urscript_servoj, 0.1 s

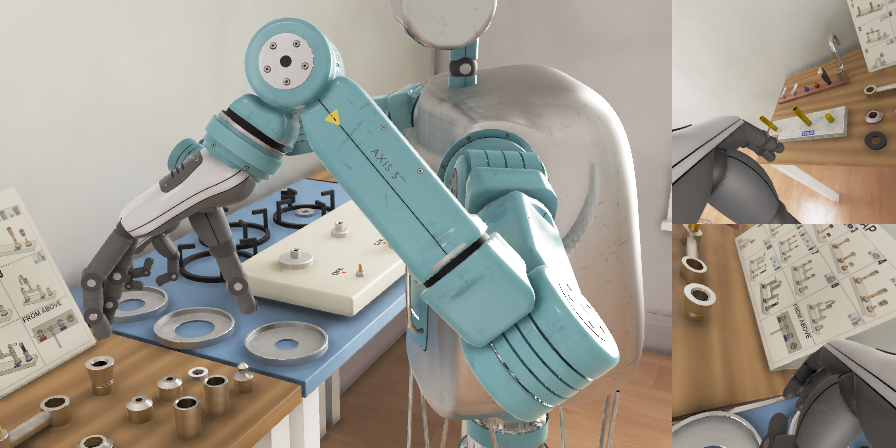R joints 84 39 -82 99 53 -68 52, 571 -146 85, -8 -2 -100, 97 22 -8, 9, tips 17 30 106, 18 65 107, 6 43 74. L joints 13 81 43 115 79 -105 29, 389 488 341, 0 0 -100, -97 -25 0, 96, tips 15 12 123, 21 -106 124, 4 -106 125. Torso joints 262. Base. Camera 250 1107 628, 1 -95 -33, -100 0 -2
servoj([1.4640, 0.6740, -1.4386, 1.7307, 0.9230, -1.1954, 0.9090]) # right
rq_move(231) # right
set_thumb([0.017, 0.030, 0.106]) # right
set_index([0.018, 0.065, 0.107]) # right
set_middle([0.006, 0.043, 0.074]) # right
servoj([0.2270, 1.4144, 0.7423, 2.0139, 1.3779, -1.8253, 0.5120]) # left
rq_move(0) # left
set_thumb([0.015, 0.012, 0.123]) # left
set_index([0.021, -0.106, 0.124]) # left
set_middle([0.004, -0.106, 0.125]) # left
set_torso([0.262])
set_base([0.000, 0.000, 0.0000])

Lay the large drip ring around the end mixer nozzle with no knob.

servoj([1.4346, 0.6691, -1.4476, 1.7172, 0.8926, -1.1691, 0.9148]) # right
rq_move(230) # right
set_index([0.017, 0.065, 0.107]) # right
set_base([0.000, 0.000, -0.0001])
